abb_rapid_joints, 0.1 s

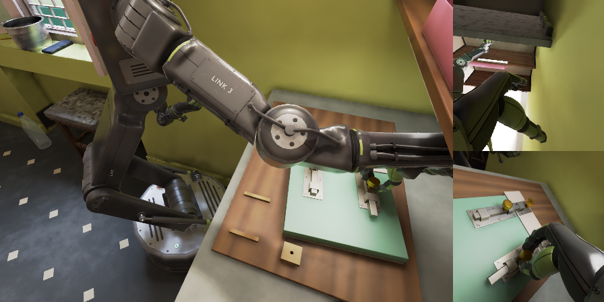R joints 47 57 -25 44 91 -103 -105, 437 -524 882, 0 -1 -100, 13 99 -1, 23, tips 15 28 124, 24 65 125, 6 66 125, -10 40 66, -22 39 59. L joints -5 34 -80 71 -133 -101 25, 228 188 798, 62 28 73, -45 89 3, 96, tips 15 12 123, 21 -106 124, 4 -106 125, -13 -107 122, -28 -104 102. Torso joints 431. Base. Camera -2 -711 1344, 24 65 -72, 92 -38 -3
T_ROB_R: MoveAbsJ [47.4,57.0,-24.8,43.7,90.6,-103.0,-104.7], vmax, fine, tool0;
T_ROB_R: g_MoveTo 22.8;
T_ROB_R: Set_thumb [15.4,27.6,124.1];
T_ROB_R: Set_index [23.7,65.1,125.2];
T_ROB_R: Set_middle [6.5,65.9,125.2];
T_ROB_R: Set_ring [-9.7,40.1,65.6];
T_ROB_R: Set_little [-21.6,39.4,59.4];
T_ROB_L: MoveAbsJ [-4.7,33.7,-79.5,70.9,-132.8,-100.7,24.6], vmax, fine, tool0;
T_ROB_L: g_MoveTo 96.0;
T_ROB_L: Set_thumb [15.0,12.1,123.1];
T_ROB_L: Set_index [21.1,-105.7,124.2];
T_ROB_L: Set_middle [4.0,-106.3,125.3];
T_ROB_L: Set_ring [-12.5,-106.9,121.6];
T_ROB_L: Set_little [-28.1,-104.4,102.2];
Set_torso [431.5];
Set_base [0.0,0.0,0.0];

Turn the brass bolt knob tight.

T_ROB_R: MoveAbsJ [46.0,57.6,-24.0,45.2,91.0,-101.6,-102.6], vmax, fine, tool0;
T_ROB_R: g_MoveTo 20.0;
T_ROB_R: Set_thumb [15.3,29.1,124.0];
T_ROB_R: Set_index [23.7,63.5,125.2];
T_ROB_R: Set_middle [6.5,64.9,125.2];
T_ROB_R: Set_ring [-9.8,40.2,65.8];
T_ROB_R: Set_little [-21.4,39.4,59.5];
